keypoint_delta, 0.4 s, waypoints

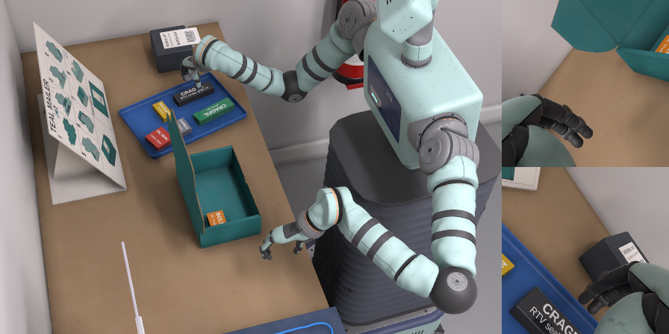R -139 1428 1506, 1 100 -1, -55 2 84, 52, tips 12 7 105, 18 72 105, 3 72 105. L 99 1375 904, -1 100 0, 99 0 12, 50, tips 13 -9 104, 18 -70 106, 3 -71 105. Base. Camera 2307, 2 77 64, 100 -2 0

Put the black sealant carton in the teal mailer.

R498504519497500496500498509t500500500i500500500m500500500 L501500500504501499495500499t500500500i500500500m500500500 B501500500
